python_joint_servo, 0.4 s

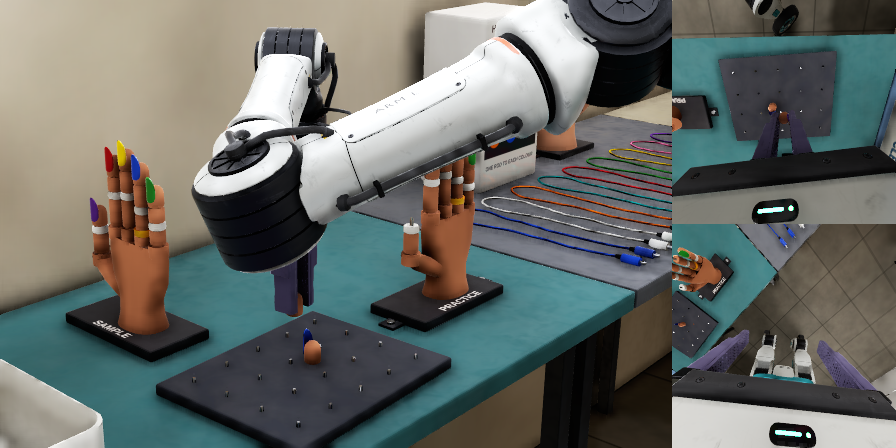R joints 116 5 -85 88 116 -98 86, 370 45 348, 0 0 -100, -1 -100 0, 128. L joints -45 57 53 119 -109 102 -119, 244 522 101, 0 0 -100, -86 50 0, 18. Torso joints 374. Camera -824 390 553, 94 8 -32, 8 -100 0
right.servo_j([2.022, 0.090, -1.477, 1.529, 2.017, -1.711, 1.499])
right.gripper.move(0.128)
left.servo_j([-0.792, 1.000, 0.916, 2.070, -1.902, 1.782, -2.071])
left.gripper.move(0.018)
torso.move(0.374)

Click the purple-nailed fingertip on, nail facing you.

left.servo_j([-0.712, 1.284, 0.816, 2.051, -1.726, 1.742, -1.339])
left.gripper.move(0.000)
